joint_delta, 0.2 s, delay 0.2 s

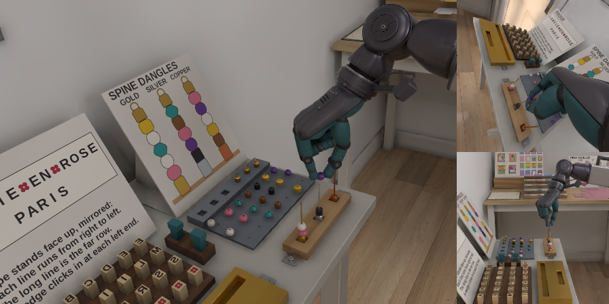R joints -15 98 85 29 -77 -48, 614 250 910, -7 1 -100, 46 89 -3, 0, tips 15 39 121, 16 62 122, 7 33 72, -8 28 66, -17 31 58. Torso joints 528. Base. Camera 186 635 1300, 76 -39 -51, -51 -85 -11

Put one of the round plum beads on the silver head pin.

R498493499503510497500t501508497i501493498m500500500r500500498l501500501 B500500500
